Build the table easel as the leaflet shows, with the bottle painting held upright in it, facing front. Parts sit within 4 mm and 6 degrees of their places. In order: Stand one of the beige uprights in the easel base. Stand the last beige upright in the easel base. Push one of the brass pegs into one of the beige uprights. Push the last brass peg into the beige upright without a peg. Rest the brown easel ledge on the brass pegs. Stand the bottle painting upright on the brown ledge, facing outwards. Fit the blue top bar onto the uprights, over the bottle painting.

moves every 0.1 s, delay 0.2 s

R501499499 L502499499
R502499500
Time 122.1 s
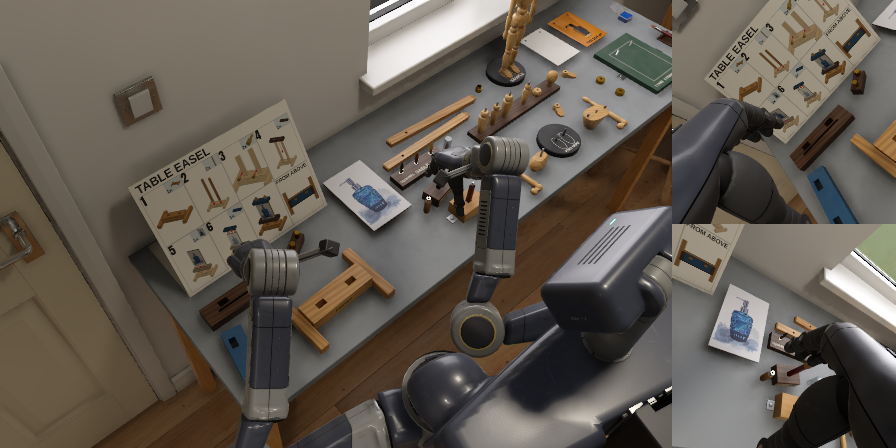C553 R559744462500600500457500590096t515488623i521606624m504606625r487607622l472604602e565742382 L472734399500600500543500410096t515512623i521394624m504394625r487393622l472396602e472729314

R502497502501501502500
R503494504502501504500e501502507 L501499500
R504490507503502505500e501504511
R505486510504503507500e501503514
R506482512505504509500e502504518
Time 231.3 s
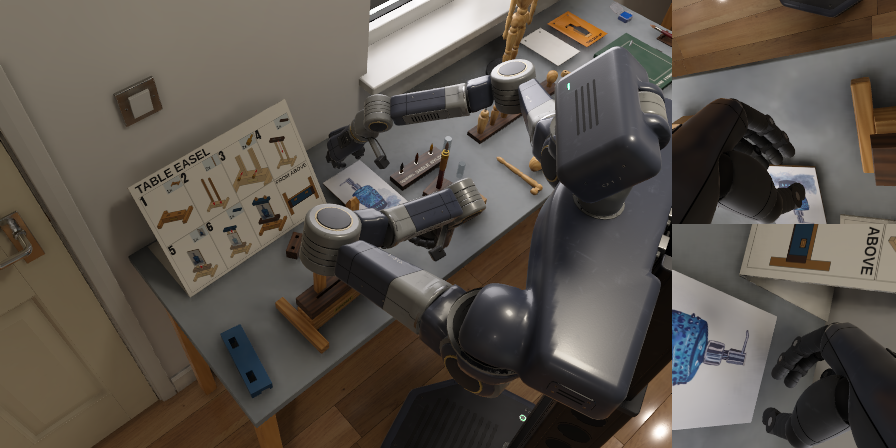C553 R510796533520586547406531483028t515526624i524568625m506568625r490541566l479539559e597717511 L543775459432556548439421506026t515474624i521433625m504432625r488432622l472430609e501701400

L501511522500515509500e514500512
L500511522500515509500e512499510
L499511522500516509500
L497511521500515508500
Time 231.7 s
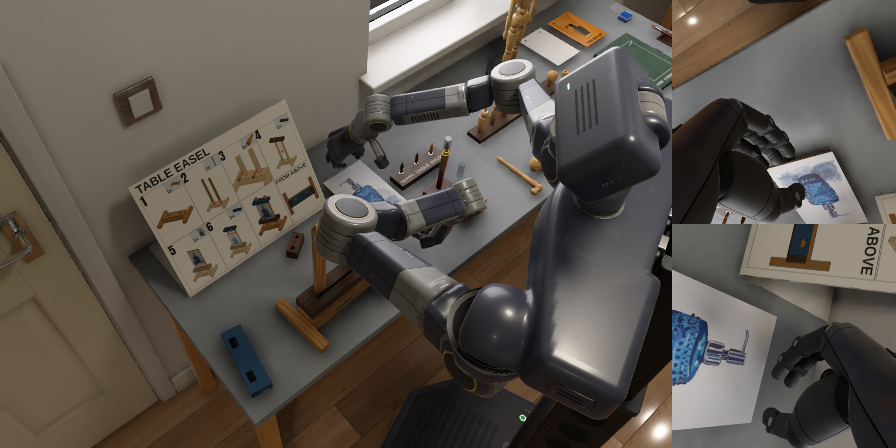C553 R510796533520586547406531483028t515526624i524568625m506568625r490541566l479539559e597717511 L544781470438547563454413519026t515474624i521433625m504432625r488432622l472430609e508702406

L495511521501512507500
L495510520501509505500
L495509518500506504500
L496506512500503502500
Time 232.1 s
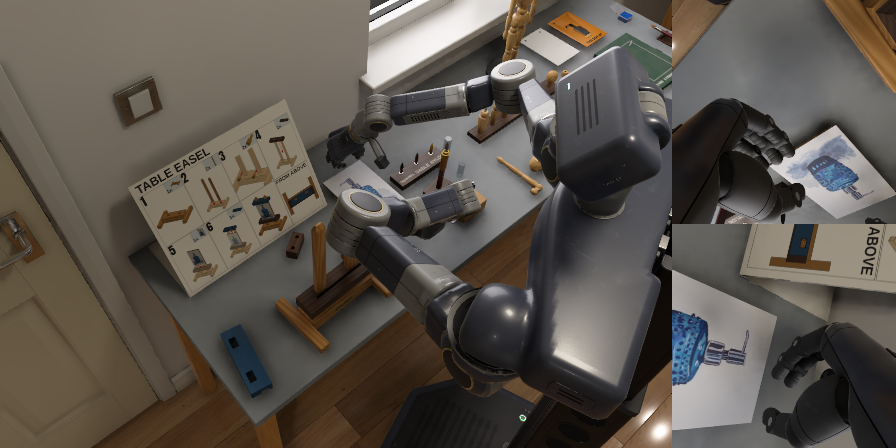C553 R510796533520586547406531483028t515526624i524568625m506568625r490541566l479539559e597717511 L542786481448540575471408527026t515474624i521433625m504432625r488432622l472430609e512704410

L498503506500502501500
L499501502
hold
hold
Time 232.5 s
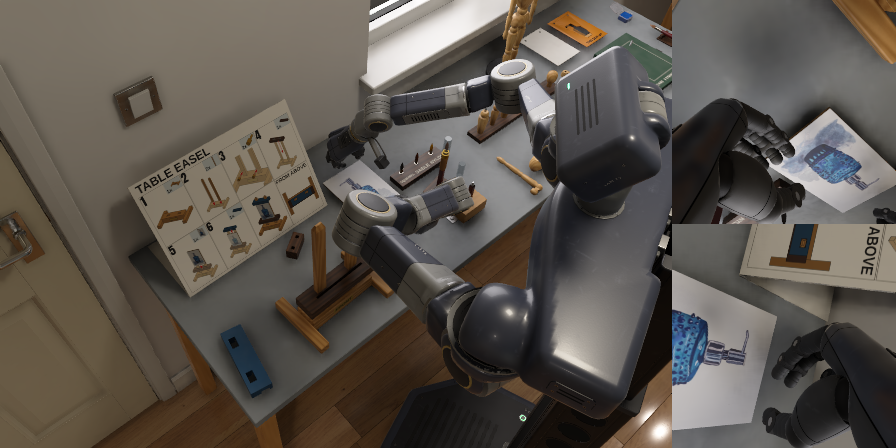C553 R510796533520586547406531483028t515526624i524568625m506568625r490541566l479539559e597717511 L541789487451538579476407529026t515474624i521433625m504432625r488432622l472430609e515706411

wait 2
R500499498
R500499497
hold
R500499498
hold
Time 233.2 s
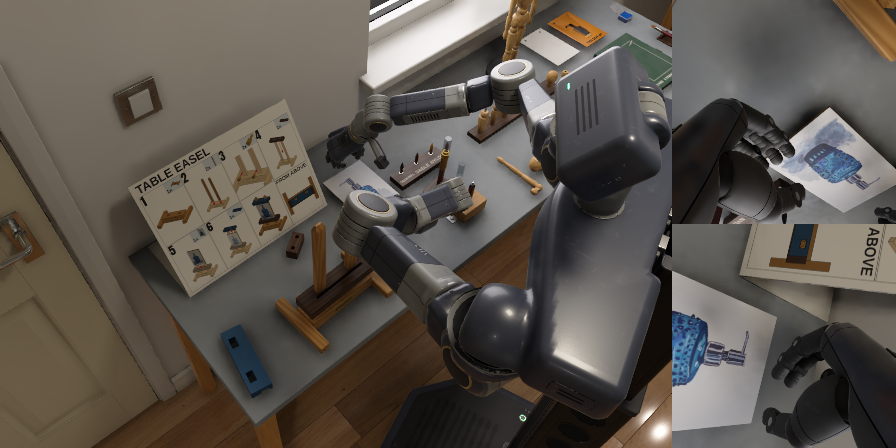C553 R510796532520586547406531483028t515526624i524568625m506568625r490541566l479539559e597717511 L540789487451538579476407529026t515474624i521433625m504432625r488432622l472430609e515706411

hold
R501501499
R501505499
R501509499
R500512499
